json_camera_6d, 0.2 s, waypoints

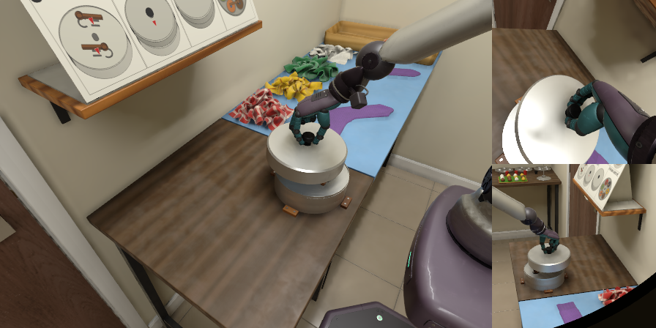R 158 -65 746, 3 74 67, -97 -14 20, 18, tips 15 26 124, 24 59 126, 6 60 124, -10 43 56, -22 42 51. Base. Camera 1465, -3 -74 -67
{"arm": {"position": [0.158, -0.065, 0.746], "rotation": [-0.246, 0.658, -0.712, -0.969, -0.144, 0.201], "gripper": 0.018, "thumb": [0.015, 0.026, 0.124], "index": [0.024, 0.059, 0.126], "middle": [0.006, 0.060, 0.124], "ring": [-0.010, 0.043, 0.056], "little": [-0.022, 0.042, 0.051]}, "base": [0.000, 0.000, 0.000]}

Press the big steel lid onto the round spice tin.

{"arm": {"position": [0.176, -0.049, 0.741], "rotation": [-0.244, 0.655, -0.715, -0.969, -0.140, 0.203], "gripper": 0.003, "thumb": [0.017, 0.042, 0.120], "index": [0.022, 0.049, 0.122], "middle": [0.006, 0.055, 0.122], "ring": [-0.010, 0.043, 0.055], "little": [-0.021, 0.042, 0.051]}, "base": [0.000, 0.000, 0.000]}
